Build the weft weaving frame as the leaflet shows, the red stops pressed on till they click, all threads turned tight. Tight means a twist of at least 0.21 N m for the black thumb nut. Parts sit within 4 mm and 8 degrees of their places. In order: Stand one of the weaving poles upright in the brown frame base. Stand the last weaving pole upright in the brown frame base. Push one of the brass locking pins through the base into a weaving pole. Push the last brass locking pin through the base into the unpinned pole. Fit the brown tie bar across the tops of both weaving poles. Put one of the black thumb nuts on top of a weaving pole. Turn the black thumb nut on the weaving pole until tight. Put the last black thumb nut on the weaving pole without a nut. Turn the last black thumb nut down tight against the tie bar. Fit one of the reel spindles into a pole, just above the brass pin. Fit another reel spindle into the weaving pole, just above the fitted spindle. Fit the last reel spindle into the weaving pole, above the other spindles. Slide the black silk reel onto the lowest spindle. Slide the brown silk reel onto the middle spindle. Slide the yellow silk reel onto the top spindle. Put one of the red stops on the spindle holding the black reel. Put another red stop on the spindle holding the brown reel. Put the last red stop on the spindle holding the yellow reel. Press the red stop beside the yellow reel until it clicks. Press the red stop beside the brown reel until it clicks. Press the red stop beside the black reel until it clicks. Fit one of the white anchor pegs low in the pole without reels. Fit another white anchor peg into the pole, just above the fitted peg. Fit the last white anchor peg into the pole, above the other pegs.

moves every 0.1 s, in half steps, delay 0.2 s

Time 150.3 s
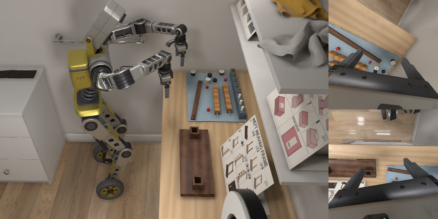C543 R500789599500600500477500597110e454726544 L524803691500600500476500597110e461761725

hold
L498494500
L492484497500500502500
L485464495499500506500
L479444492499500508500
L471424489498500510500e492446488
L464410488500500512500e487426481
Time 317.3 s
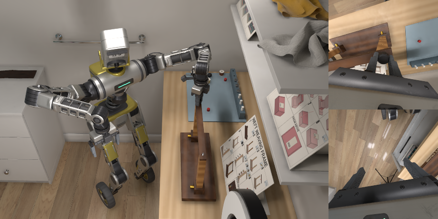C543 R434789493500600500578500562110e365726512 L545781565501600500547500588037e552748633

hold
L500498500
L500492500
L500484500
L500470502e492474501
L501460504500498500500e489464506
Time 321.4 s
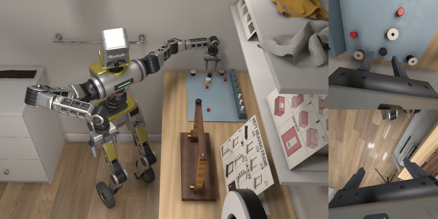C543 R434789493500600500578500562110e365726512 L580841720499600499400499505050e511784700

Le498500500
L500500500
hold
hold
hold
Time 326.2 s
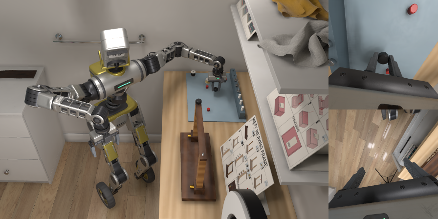C543 R434789493500600500578500562110e365725512 L583841662500600500400500502029e519784696

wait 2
R500498500 L500498500
R500490500e500490500 L500488500e500492500
R500474500e500472500 L500474502e500476500
R500460500e500460500 L500462502e500462500
R500458500e500458500 L500458500e500458500
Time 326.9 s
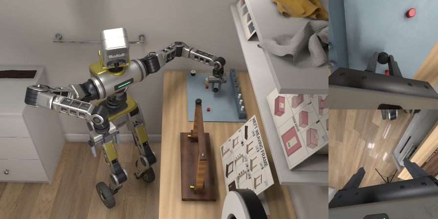C543 R434787493500600500578500562110e365723512 L583839661500600500400500502029e520782696

R500466500e500462498 L500464500e500462500
R500480500e500476498 L500478500e500476500
hold
hold
hold
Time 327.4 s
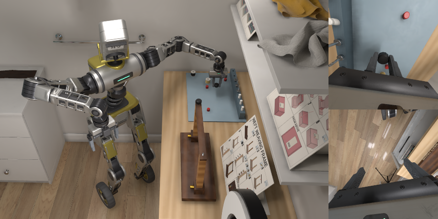C543 R434778493500600500578500562110e365715511 L583830661500600500400500502029e520774696

hold
hold
B500500496
B501500486
B502500472
L501500496 B503500458
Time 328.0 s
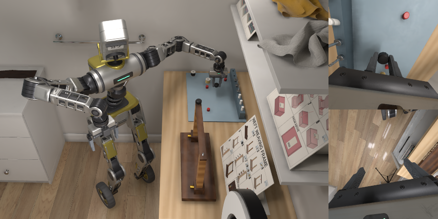C543 R433778493500600500579500561110e363715513 L583831660500600500400500503029e521774694

R498500500 B504500446
B504500437
R498500500 B505500431
R498500500 L500498498500502500500 B505499430
B505499432
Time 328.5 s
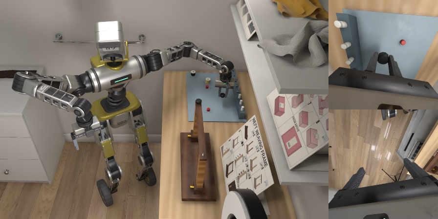C543 R414778492500600500588500547110e350715523 L591831632500600500402500520029e535774677

B504500437
L500500502 B503500444
B503500455
L500500502 B502500469
R502500498 B501500484
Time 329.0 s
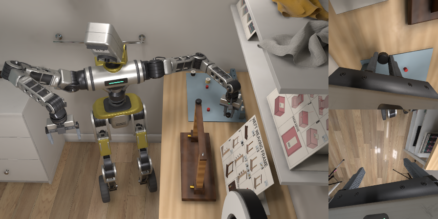C543 R385778499500600500598500522110e330715547 L592831586500600500411500546029e551774642

L501500504498498500500
hold
L500500502500500500500
hold
hold
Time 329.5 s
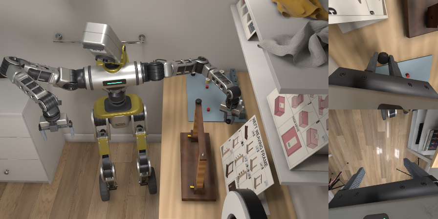C543 R381778500500600500598500518110e329715549 L591831579500600499413500549029e551774639

L497494491500496500500
L491488480500492502500
L484478463498484502500
L479466446498476502500
L472456430497470504500
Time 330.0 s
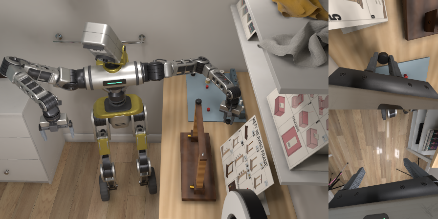C543 R381778500500600500598500518110e329715549 L590829576499600499411500545029e552773638

L467452421497466506500e525480450
L467450419497466506500e524478445
L468448417497466506500
L466446417497464504500
L465446419498464502500
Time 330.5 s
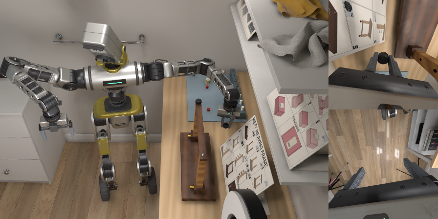C543 R381778500500600500598500518110e329715549 L581815553496600496401497513029e560766623

L467444419498466500500
L467442419498466498500
L467442419500466498500
L467442421500468498500
L467442421498468498500e490448427
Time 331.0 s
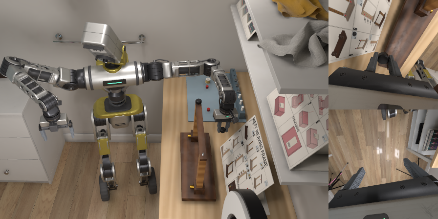C543 R381778500500600500598500518110e329715549 L573801533498600494401497483029e563756609

L467442421498466498500e483442422
L465442423500466498500
L460448424502466500500
L456454425502464500500
L452458429502464500500
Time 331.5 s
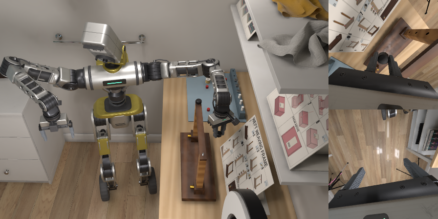C543 R381778500500600500598500518110e329715549 L563783509501600495414499450029e558739582

L451460431504466503500
L451460431504466503500
L451464433504466501500
L454468435504468501500
L463480447502472502500
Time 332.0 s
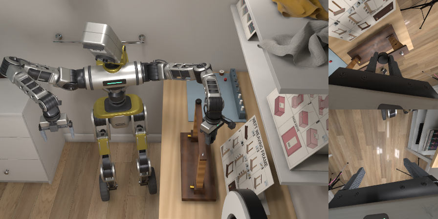C543 R381778500500600500598500518110e329715549 L551773491501600499433500426029e547733564

L472492461502480502500
L485502479500488500500
L493506491
L498504498500498500500
hold
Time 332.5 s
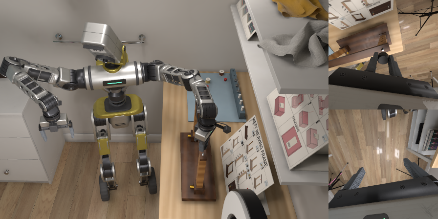C543 R381778500500600500598500518110e329715549 L543770480500600501449500414029e533731549

L500500500
hold
L502500500
hold
hold
hold
